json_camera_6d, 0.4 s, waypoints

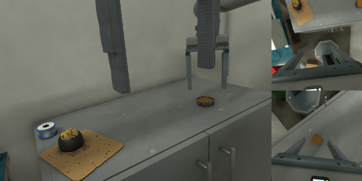R 246 -18 658, 7 98 18, -97 3 24, 100. L 43 -28 243, 10 94 31, 85 -25 46, 128. Camera 286, -10 -94 -32
{"right": {"position": [0.246, -0.018, 0.658], "rotation": [-0.235, 0.194, -0.952, -0.969, 0.026, 0.245], "gripper": 0.100}, "left": {"position": [0.043, -0.028, 0.243], "rotation": [-0.510, -0.221, 0.831, 0.854, -0.245, 0.459], "gripper": 0.128}}

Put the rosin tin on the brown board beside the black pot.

{"right": {"position": [0.249, 0.024, 0.672], "rotation": [-0.235, 0.194, -0.952, -0.969, 0.027, 0.244], "gripper": 0.100}, "left": {"position": [0.043, -0.028, 0.243], "rotation": [-0.510, -0.222, 0.831, 0.854, -0.245, 0.459], "gripper": 0.128}}
